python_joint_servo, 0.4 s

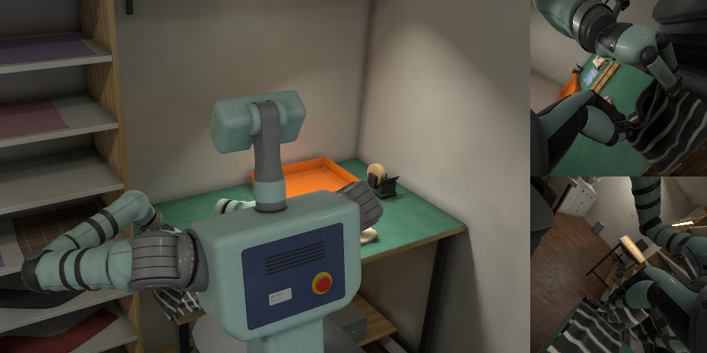R joints 61 33 -62 120 77 -60 17, 341 88 97, 0 24 -97, 0 97 24, 0, tips 12 35 106, 17 45 106, 4 44 106. L joints 60 53 -50 112 109 -78 -5, 434 82 100, 0 3 -100, 1 100 3, 0, tips 14 -26 104, 18 -38 104, 3 -37 104. Torso joints 196. Base. Camera -853 535 1013, 78 -44 -44, -48 -88 2
right.servo_j([1.066, 0.574, -1.077, 2.096, 1.346, -1.053, 0.291])
right.gripper.move(0.000)
right.move_thumb(0.012, 0.035, 0.106)
right.move_index(0.017, 0.045, 0.106)
right.move_middle(0.004, 0.044, 0.106)
left.servo_j([1.053, 0.917, -0.873, 1.963, 1.907, -1.366, -0.090])
left.gripper.move(0.000)
left.move_thumb(0.014, -0.026, 0.104)
left.move_index(0.018, -0.038, 0.104)
left.move_middle(0.003, -0.037, 0.104)
torso.move(0.196)
base.move(0.000, 0.000, 0.000)

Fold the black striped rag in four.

right.servo_j([0.915, 0.654, -1.060, 2.106, 1.329, -0.888, 0.072])
right.move_thumb(0.015, 0.058, 0.097)
right.move_index(0.017, 0.030, 0.100)
right.move_middle(0.004, 0.037, 0.103)
left.servo_j([1.149, 0.793, -1.012, 1.901, 1.794, -1.446, 0.066])
left.move_thumb(0.015, -0.042, 0.099)
left.move_index(0.016, -0.028, 0.099)
left.move_middle(0.004, -0.033, 0.102)
